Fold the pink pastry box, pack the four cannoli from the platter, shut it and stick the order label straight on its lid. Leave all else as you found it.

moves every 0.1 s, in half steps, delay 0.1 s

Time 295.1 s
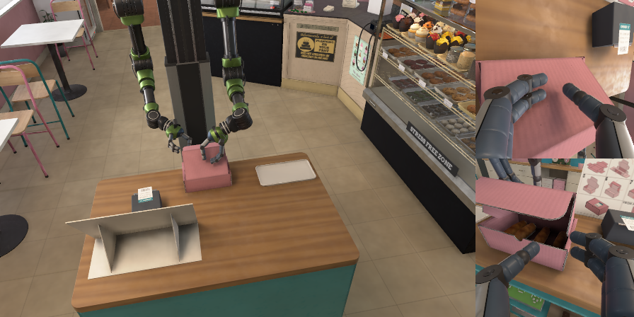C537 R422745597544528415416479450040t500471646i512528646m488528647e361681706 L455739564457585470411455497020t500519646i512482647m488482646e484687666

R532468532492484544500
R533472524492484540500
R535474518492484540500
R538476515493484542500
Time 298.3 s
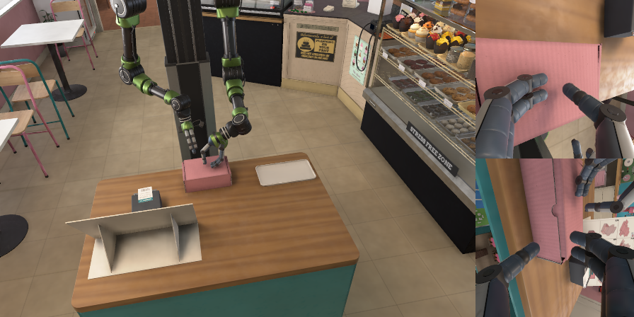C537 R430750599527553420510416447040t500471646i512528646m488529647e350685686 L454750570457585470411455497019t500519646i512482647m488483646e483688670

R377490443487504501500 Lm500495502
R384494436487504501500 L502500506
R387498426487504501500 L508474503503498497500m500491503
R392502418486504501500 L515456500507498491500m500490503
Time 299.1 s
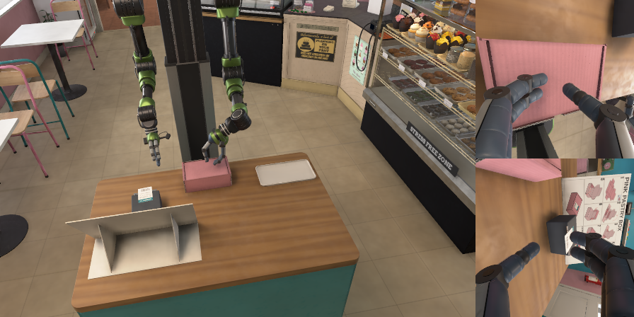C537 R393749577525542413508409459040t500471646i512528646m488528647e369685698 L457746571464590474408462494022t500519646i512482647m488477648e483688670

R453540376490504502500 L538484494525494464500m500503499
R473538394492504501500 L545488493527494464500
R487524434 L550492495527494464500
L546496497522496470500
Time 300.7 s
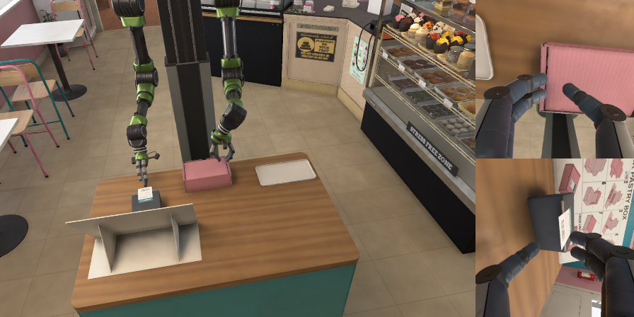C537 R381756550522534409508406467040t500471646i512528646m488528647e372689676 L471743569501600499402501483020t500519646i512482647m488482647e483685659

R507508458t500505500i500496501m500495500
R511508442500498500500t500505500i500496500m500495500
R512506444t500505500i500494500m500495500
R508502460t500505500i500494500m500495500
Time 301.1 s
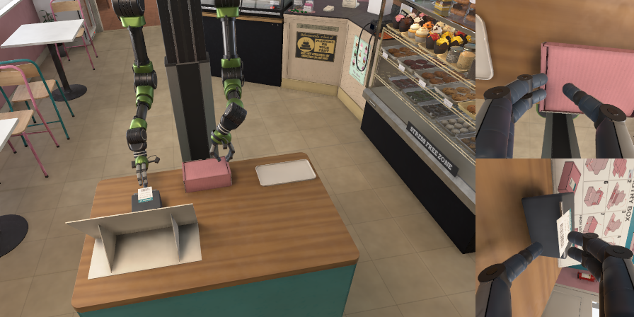C537 R382758545522534409508406467032t500476646i512525647m488524647e372690670 L471743569501600499402501483020t500519646i512482647m488482647e483685659

Rt500505500i500495500m500495500
Rt500505500i500494500m500495500
Rt500505500i500494500m500495500
R501498502t500505500i500494500m500495500
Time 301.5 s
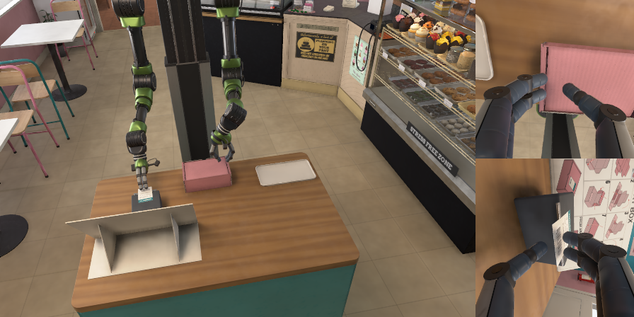C537 R383758539523534409508406467020t500482646i512519647m488519647e372689665 L471743569501600499402501483020t500519646i512482647m488482647e483685659

Rt500505500i500494500m500495500
Rt500505500i500494500m500495500
Rt500505500i500494500m500495500
Rt500505500i500497500m500495500
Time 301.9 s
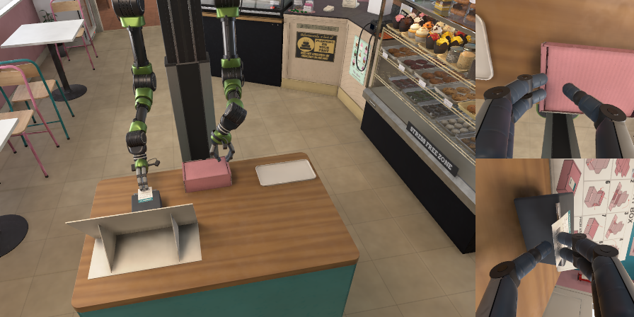C537 R383758539523534409508406467007t500488646i512511647m488512647e372689664 L471743569501600499402501483020t500519646i512482647m488482647e483685659

Rt500505500i500500499m500494500
Rt500501499i500497499m500498499
Rt500504497i500493497m500495497
Rt500508495i500490496m500492495
Rt500510494i500489495m500490495
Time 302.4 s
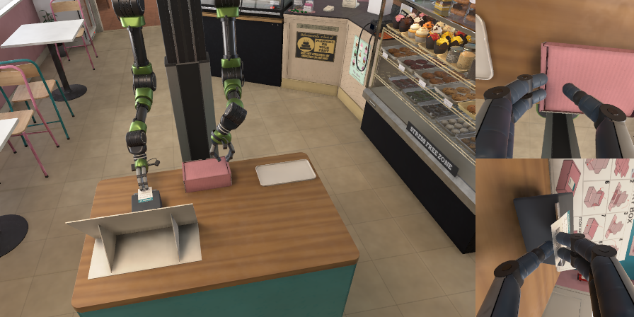C537 R383758539523534409508406467001t500492645i512510647m488510647e372689664 L471743569501600499402501483020t500519646i512482647m488482647e483685659

Rt500509496m500491496
R500500504
R500494506
R500486506
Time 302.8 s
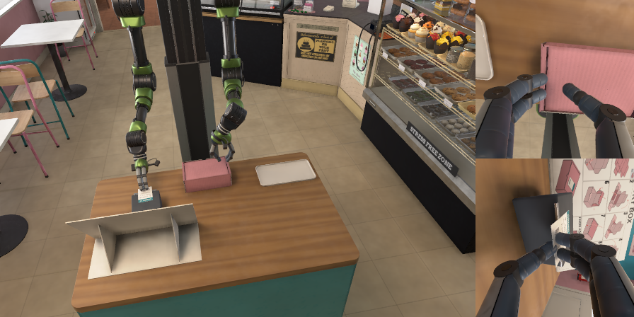C537 R383758539523534409508406467000t500494644i512509646m488509646e372689664 L471743569501600499402501483020t500519646i512482647m488482647e483685659

R498480507
R502472510
R516452519
R535430529
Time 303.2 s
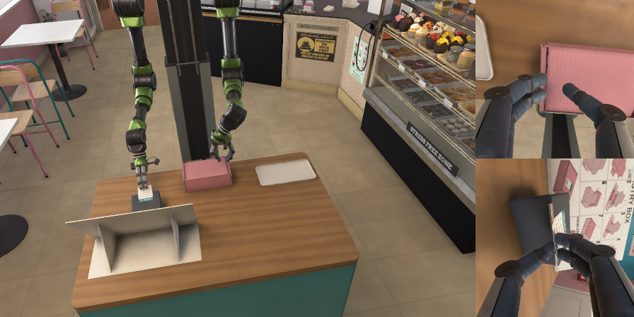C537 R383756539523534409508406467000t500495643i512507646m488508646e372689666 L471743569501600499402501483020t500519646i512482647m488482647e483685659

R558424539500500500500t500505498i500494498m500493498
R577434547503502501500t500503498i500495498m500494498
R590450553t500505498i500494498m500493497
R595460555503502501500t500506497i500493497m500493497
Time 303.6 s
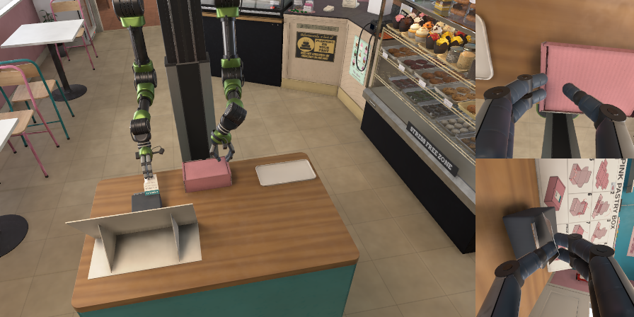C537 R392744545522535409508406466000t500495643i512506646m488508646e372689674 L471743569501600499402501483020t500519646i512482647m488482647e483685659

R598470558502502499500t500507496
R598476558502502499500t500508497i500493497m500492497
R600482557502502499500
R602486557
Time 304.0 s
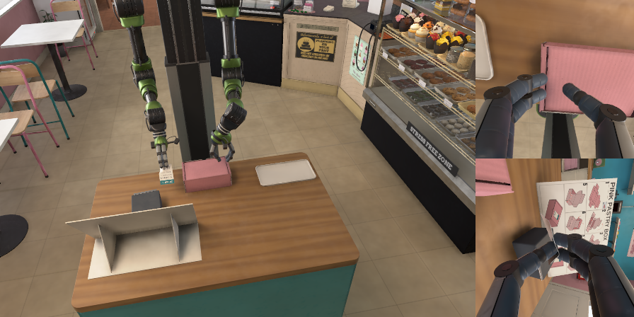C537 R408738555520537409508407464000t500495643i512506645m488508646e368689679 L471743569501600499402501483020t500519646i512482647m488482647e483685659

R604492556503500501500
R604496556503500501500
R605502553504502500500
R606508551t500504498i500495498m500494497
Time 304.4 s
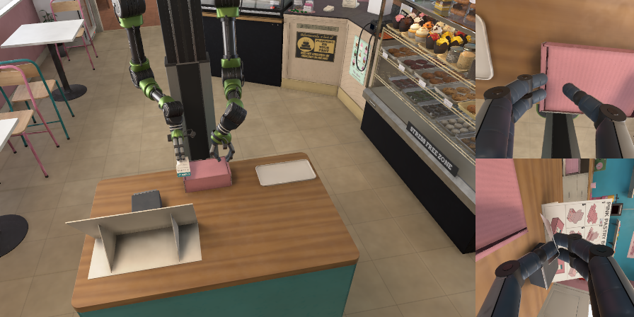C537 R426736564519538409508408463000t500496644i512506646m488508646e366689677 L471743569501600499402501483020t500519646i512482647m488482647e483685659

R606516544504502499500t500505498i500494498m500493497
R599524538504502500500t500506497
R569520527t500507497i500492497m500492497
R536510514t500504498i500495498m500494498
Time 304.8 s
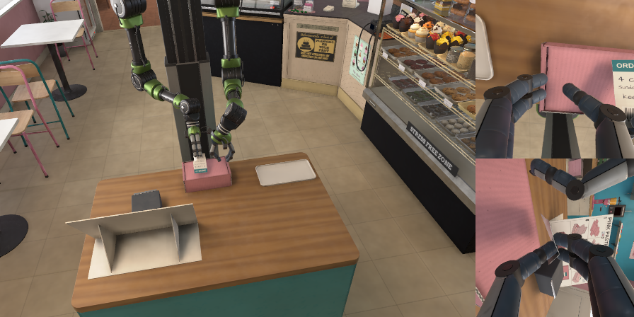C537 R442738571517540410507408461000t500495644i512506646m488508646e370689671 L471743569501600499402501483020t500519646i512482647m488482647e483685659

Rt500505498m500493497
Rm500494497
Rt500505498
hold
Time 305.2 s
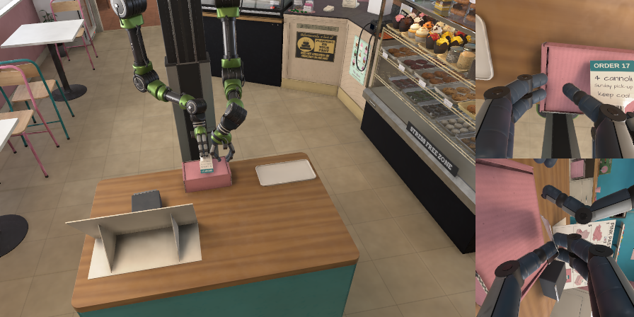C537 R449740574517541410508409460000t500495644i512506646m488507646e373690669 L471743569501600499402501483020t500519646i512482647m488482647e483685659

hold
R501512502507506502500
R501524504514510503500
R500530506520510503500
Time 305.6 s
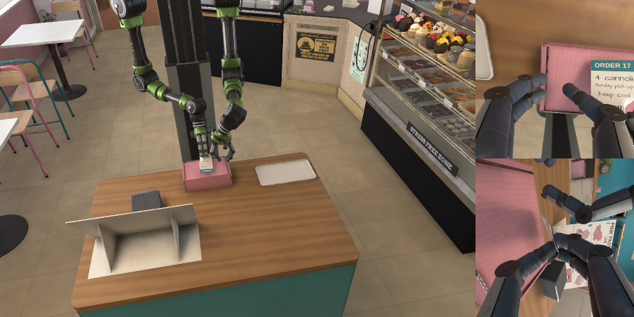C537 R448741574516542411508409459000t500495644i512506646m488508646e373690668 L471743569501600499402501483020t500519646i512482647m488482647e483685659

R497530510522506502500
R496528512522502502500
R497528514523500504500
R497526514523500504500
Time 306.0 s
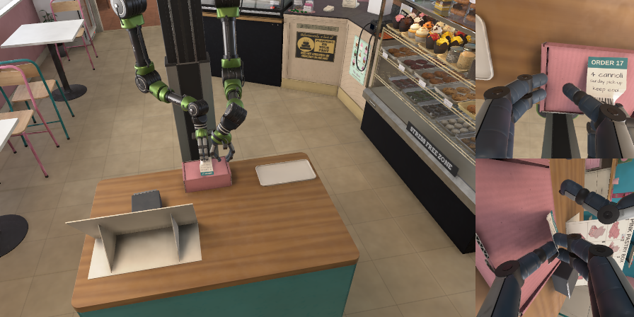C537 R448747575511553416507415448000t500495644i512506646m488508646e376689666 L471743569501600499402501483020t500519646i512482647m488482647e483685659

R498524512523500504500
R497518510
R498510507509500501500
R500502504
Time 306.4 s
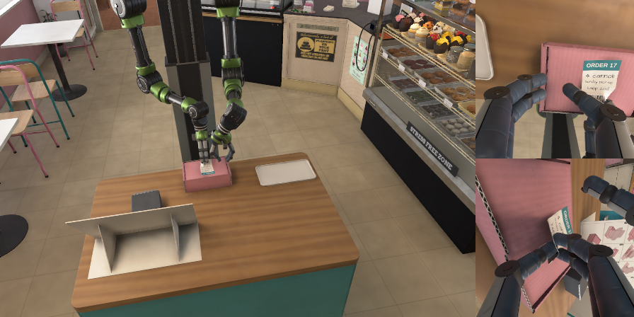C537 R448751577510563423509423437000t500495644i512506646m488508646e378689664 L471743569501600499402501483020t500519646i512482647m488482647e483685659

hold
hold
hold
hold
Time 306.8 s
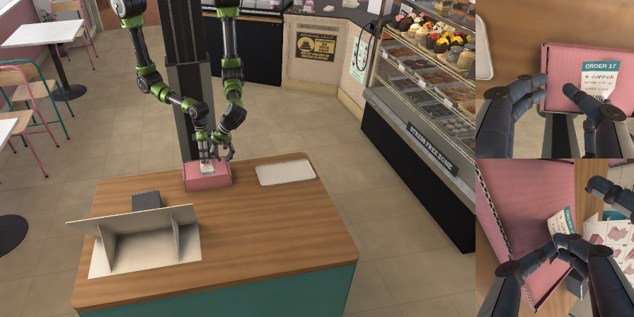C537 R448752577510564424509423436000t500495644i512506646m488508646e379689664 L471743569501600499402501483020t500519646i512482647m488482647e483685659

R503498501500506500500
R505498502500512500500
R508498503500518500500
R508500503500518500500
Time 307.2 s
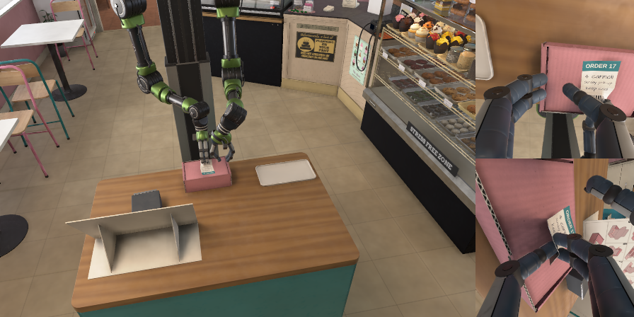C537 R448752577508564424507423436000t500495644i512506646m488508646e379689663 L471743569501600499402501483020t500519646i512482647m488482647e483685659

hold
hold
R501498502500502500500
hold
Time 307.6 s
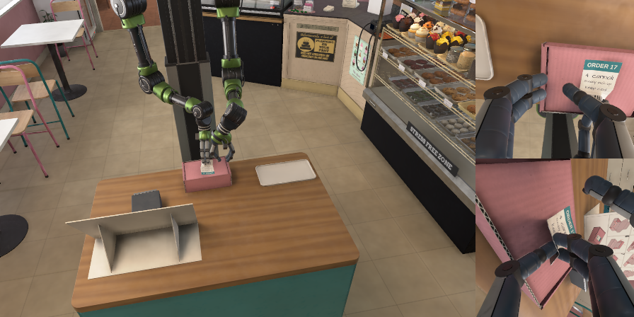C537 R449752578502564423502423436000t500495644i512506646m488508646e382689662 L471743569501600499402501483020t500519646i512482647m488482647e483685659

hold
L471500488
R499500503 L445500474
L421504464
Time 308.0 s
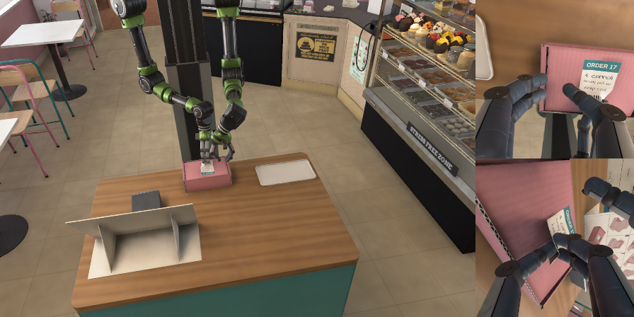C537 R449752578501564423502423436000t500495644i512506646m488508646e382689662 L470743569501600499402501482020t500519646i512482647m488482647e483685659

L418512461
L425530467
L437544476
L461546488498498501500
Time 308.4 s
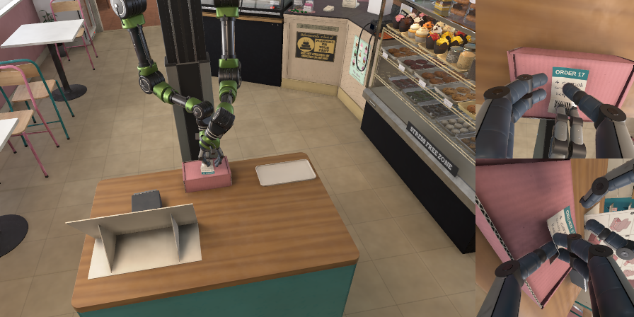C537 R449752578501564423502423436000t500495644i512506646m488508646e382689662 L459745563501600499402501483020t500519646i512482647m488482647e479683652

L481538497
L496530501
L499524503
L499502503
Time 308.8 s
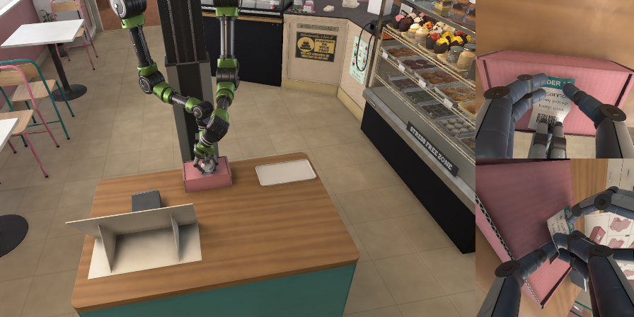C537 R449752578501564423502423436000t500495644i512506646m488508646e382689662 L452753560501600499402501482020t500519646i512482647m488482647e477682649

Rt500504498i500494497m500494498 L500486504
L498482518
L496488527t500501500
L497512529
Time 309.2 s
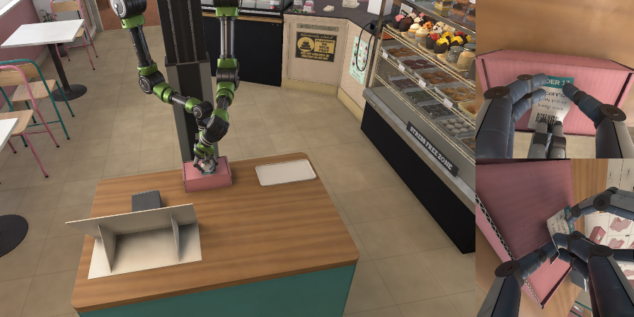C537 R449752578501564424502424436000t500495644i512506646m488508646e382689662 L452752561501600498402501482020t500519646i512482647m488482647e477682650

L497530519
L498528507
Rt500505498
Rt500507497i500494497m500493497
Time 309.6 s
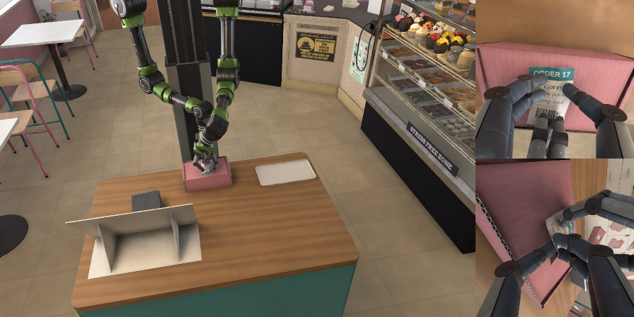C537 R449752578501564423502423436000t500494644i512505646m488508646e382689662 L451753564501600498402500482020t500518645i512482647m488481646e477683653

Rt500508496i500493497m500491496
Rt500509496i500492497
Lt500502502
hold
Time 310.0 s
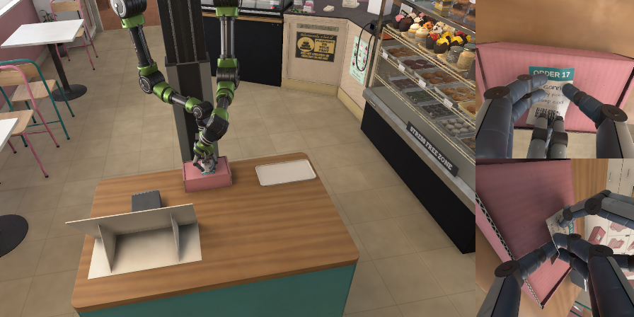C537 R449752578501564423502423436000t500495644i512505646m488508646e382689661 L451753564500600498402500482019t500518644i512482647m488481646e477683653

Rt500506497i500494497m500493497
Rt500502499i500498499m500498499
Rt500499500i500501500m500501500 Lt500503502m500502501
Rt500498500i500502500m500502500
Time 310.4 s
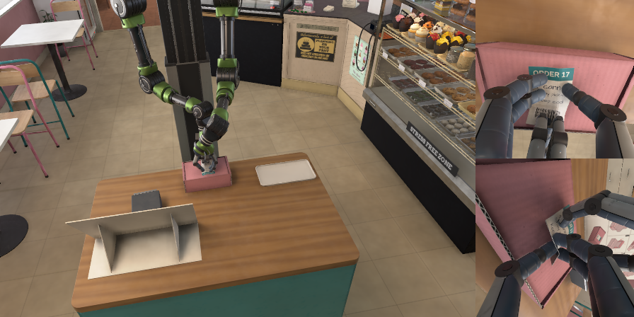C537 R449752578501564423502423436000t500495644i512505646m488508646e382689661 L451753564500600498402500482019t500518645i512482647m488481646e478683653

Rt500496500i500503500m500503500
Rt500496500i500505500m500505500 Lt500504502m500502500
Rt500494500i500506500m500504500
Rt500494500
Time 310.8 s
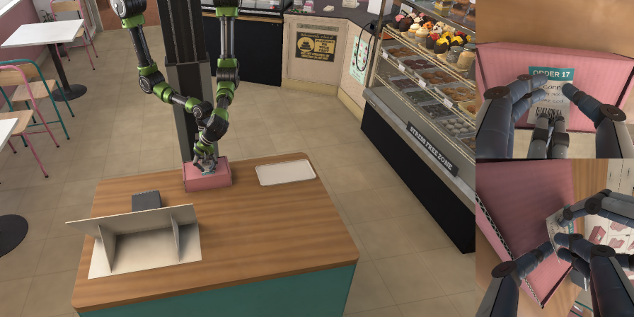C537 R449752578501564423502423436003t500490644i512508646m488511646e382689661 L451753564500600498402500482019t500518645i512482647m488481647e478683653

Rt500494501i500504501
Rt500495501 Lt500505502
L501518504
R502498506506500500500
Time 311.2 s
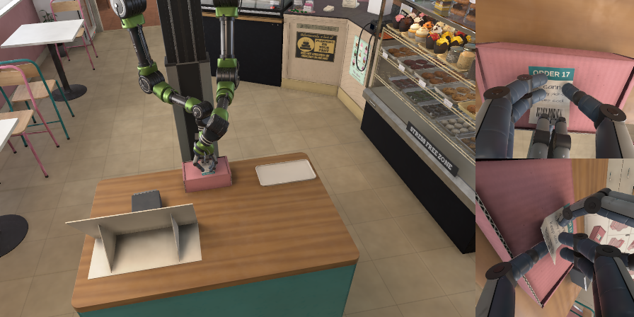C537 R449752578501564423502423436013t500484645i512513647m488514646e382689662 L451753564500600498402500482019t500518645i512482647m488482647e478683653

R500498511515500500500
R500498517520500503500t500500501
R500498522524500506500 Lt500506503i500499500
R497498525526500505500
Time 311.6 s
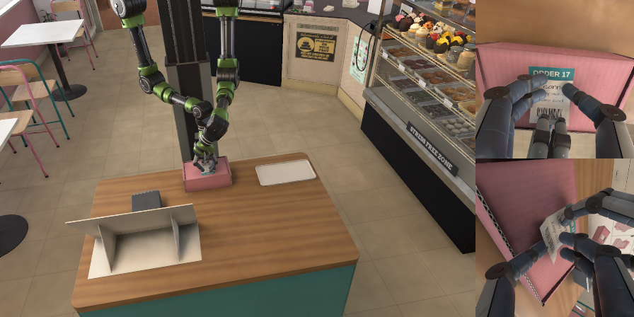C537 R449752578501569427502427431014t500483646i512514647m488514646e383689661 L451753564500600498402500482019t500518645i512482646m488482647e478683653

R498496527526500505500t500499499
R497498529525500503500t500499499
R497496525523500504500
R498498512516500502500t500501500 Lt500507502
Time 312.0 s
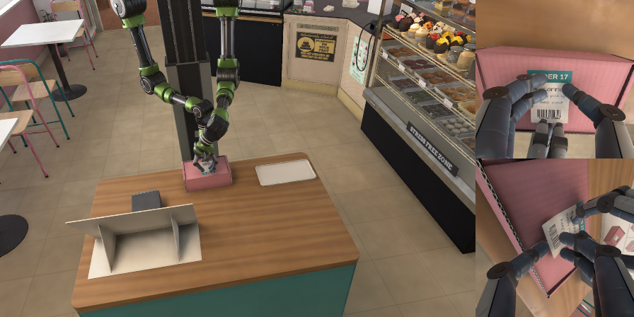C537 R448752583499578438504438422013t500484646i512514647m488514646e385688659 L451753564500600498402499482019t500518646i512482646m488483647e478683653

Lm500499500
hold
Li500500501m500498500
hold
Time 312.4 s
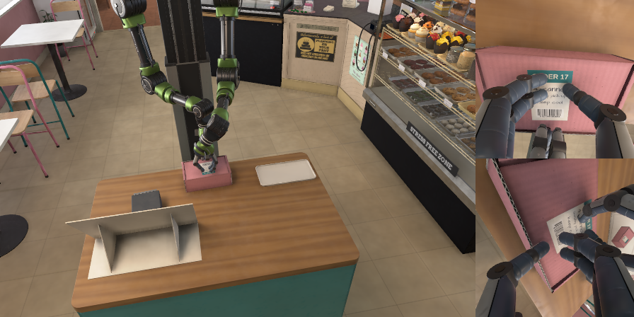C537 R448752584498582444504444418012t500485646i512514647m488514646e386688657 L451753564500600498402499482019t500519645i512482646m488484646e478683653

Lm500498500
hold
hold
R497502499
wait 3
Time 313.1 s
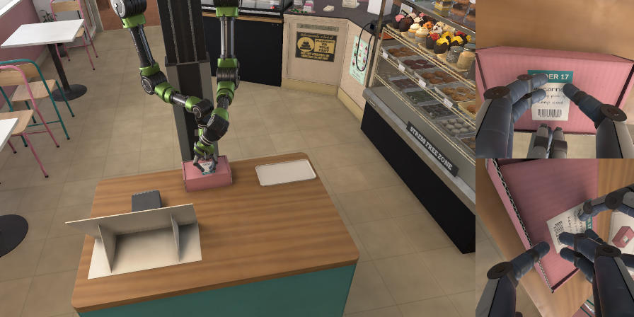C537 R448752584498583444504444417012t500485646i512514647m488514646e386688657 L451753564500600497402500482020t500519645i512482646m488482646e478683653

R486488529493500498500
R470476559486500497500 L500514504i500499501
R448470574481500497500 L500494504
R434470571479500495500 L500472504
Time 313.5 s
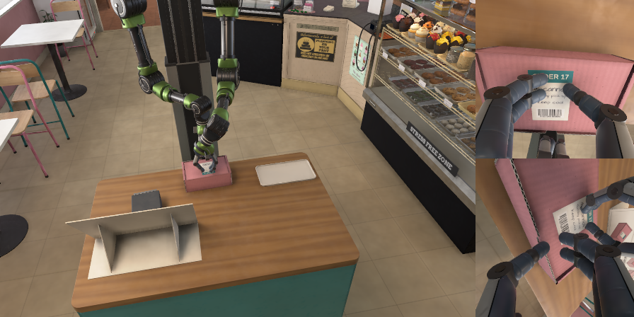C537 R446750588498581441504441419012t500485646i512514647m488514646e381689661 L451753564500600498402500482020t500519646i512483646m488482646e478683653

R419472558481500495500 L500462504
R411474548481500497500 L498462505t500499499
R405476537484500498500 L496478527500498500500t500495498i500500499m500501500
R401478528484500498500 L492492544500496500500
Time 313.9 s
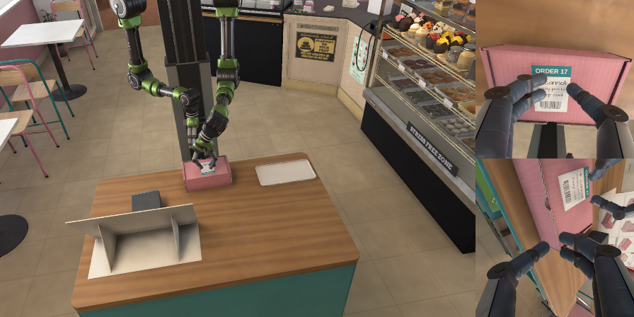C537 R431745599501573431502431427012t500485646i512514647m488514646e364689675 L451748565501600498402501482025t500523647i512482647m488481646e478684654

R399482521484500498500 L493516542
R403484515486500497500 L496534523
R433490509 L499544509t500499500
R465494503496500500500 L501542502
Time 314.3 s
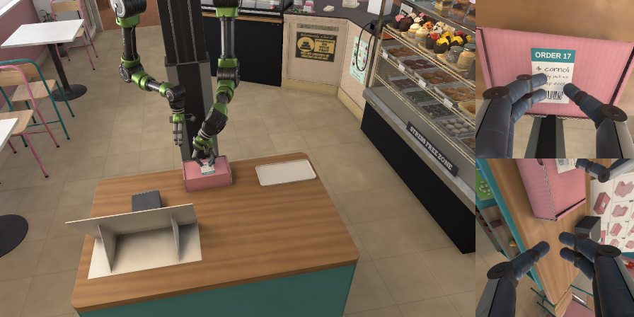C537 R414741602502567426501426433012t500485646i512514647m488514646e350685688 L450751570501600498402501480021t500520646i512482646m488482646e478686660

L501528502
L503512501
L503496503
L504478505i500500501
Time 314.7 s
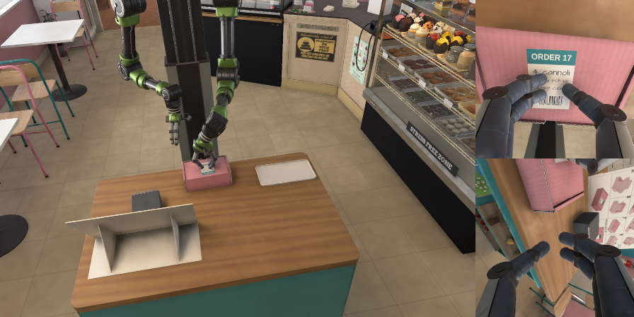C537 R412741603502566425501425434012t500485646i512514647m488514646e348684691 L450754570500600498402500480019t500518645i512482646m488482646e478685659

R502500499 L505474524t500501501
L507482540
L505512541
L503532525
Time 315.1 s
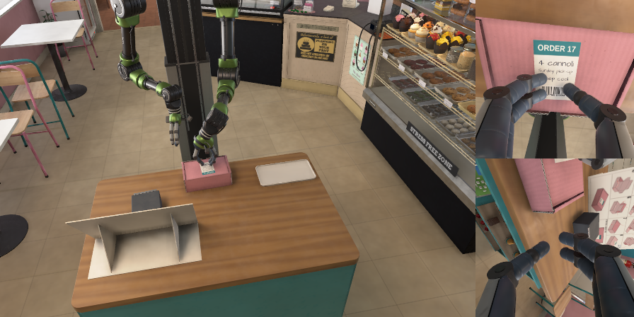C537 R412741602502566425501425434012t500485646i512514647m488514646e348684691 L451751573501600498402501480020t500519646i512482647m488482646e478687663

L501532508t500500499
L501516502
L503496501
L500480504
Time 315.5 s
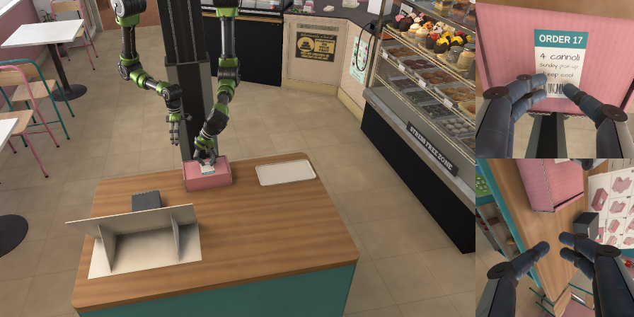C537 R412741603502566425501425434012t500485646i512514647m488514646e348684691 L451754576501600498402500480020t500519645i512482646m488482646e479687665

L494478517
L487486533
L487510533
L493528520
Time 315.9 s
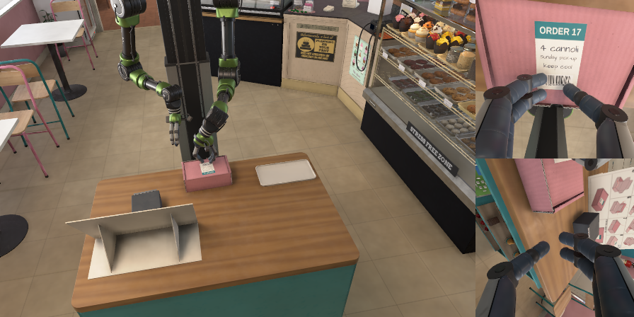C537 R412741602502566425501425434012t500485646i512514647m488514646e348684691 L450752579501600498402501480021t500520645i512482647m488482646e479688668

L497528508
hold
L501512502t500500501
Lt500499500i500502500m500501500
Lt500496499i500504499m500504499
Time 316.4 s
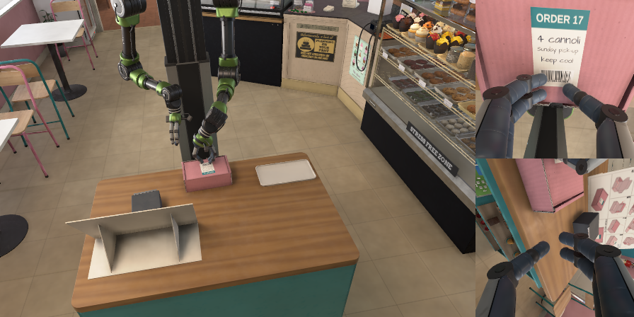C537 R412741603502566425501425434012t500485646i512514647m488514646e348684691 L449754580501600498402501480020t500519645i512482646m488482646e479688670

Lt500494498i500506498m500505498
Li500506499
Rt500496500i500504500m500504500 L503508501t500497499i500503499m500502499
Rt500488500i500512500m500512500 L503488501t500504501i500496501m500495501
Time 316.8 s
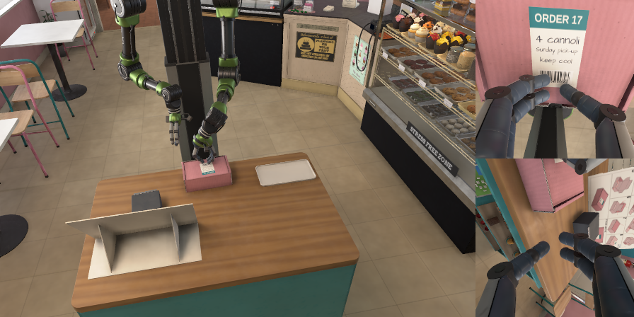C537 R412741602502566425501425434012t500485646i512514647m488514646e348684691 L449754580501600498402500480011t500514643i512486645m488487645e479688670

Rt500480500i500520500m500520500 L505464502t500515502i500486502m500485502
Rt500483500i500518500m500518500 L517428510492500497500t500521502i500479502m500479502
L535404523483500496500t500517501m500482501
L560408543476500494500
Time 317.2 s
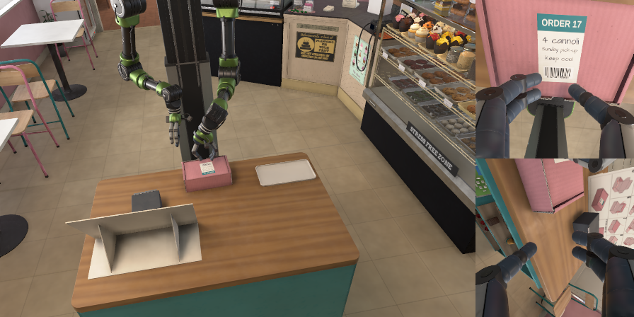C537 R412741602502566425501425434050t500466646i512533647m488532647e348684691 L451747581502600496402501480042t500530645i512472646m488472647e479688671

L584426555476500494500
L600450564479500495500i500498500
L609466564483500496500
L612480566486500497500
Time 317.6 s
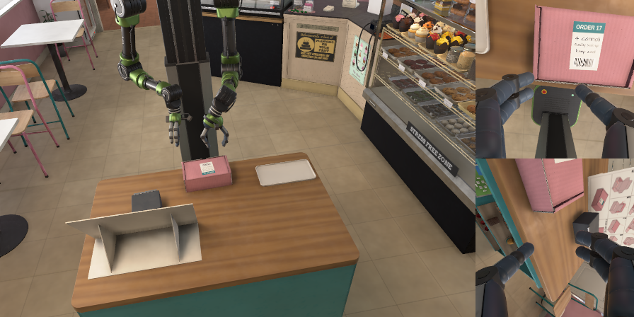C537 R412741602502566425501425434055t500464646i512536647m488535647e348684691 L462736588504599484402501480054t500536645i512465647m488465647e481690687

L609490563488500496500
L576496545490500497500
L538498526
hold
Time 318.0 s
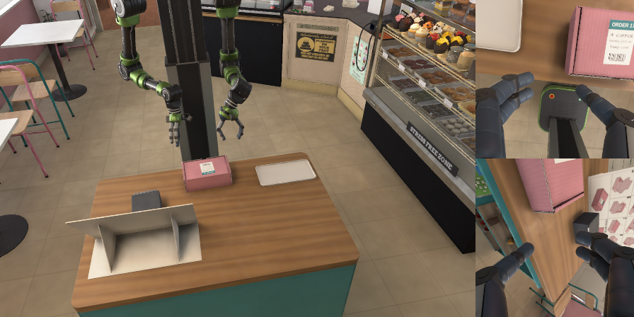C537 R412741602502566425501425434055t500464646i512536647m488535647e348684691 L481733599505597475402500480054t500536645i512465646m488464647e479689699

hold
hold
hold
L501500502
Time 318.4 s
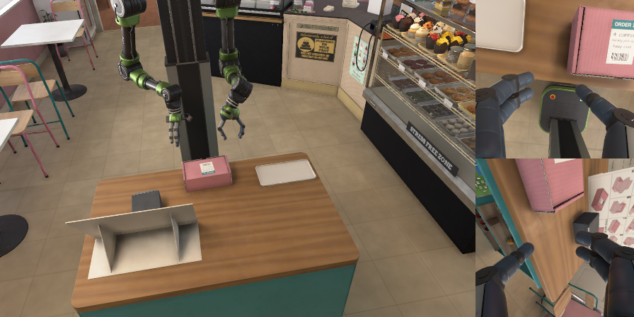C537 R412741602502566425501425434055t500464646i512536647m488535647e348684691 L482733599506597475402500480054t500536645i512465646m488464647e478688701

hold
hold
hold
hold
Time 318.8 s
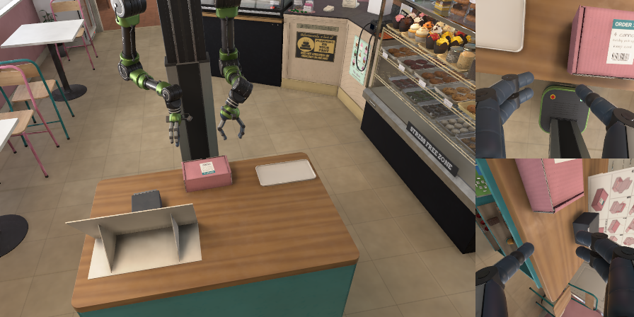C537 R412741602502566425501425434055t500464646i512536647m488535647e348684691 L482733599506597475402500480054t500536645i512465646m488464647e478688701

hold
hold
hold
hold
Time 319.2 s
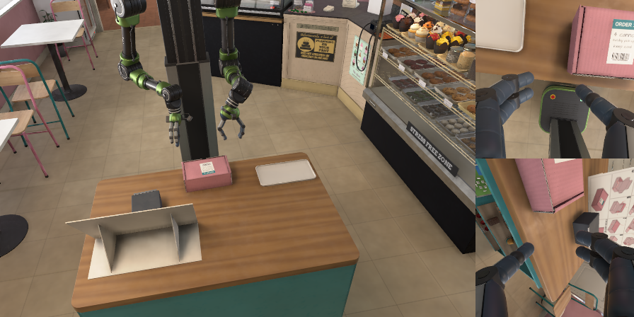C537 R412741602502566425501425434055t500464646i512536647m488535647e348684691 L482733599506597475402500480054t500536645i512465646m488464647e478688701

done
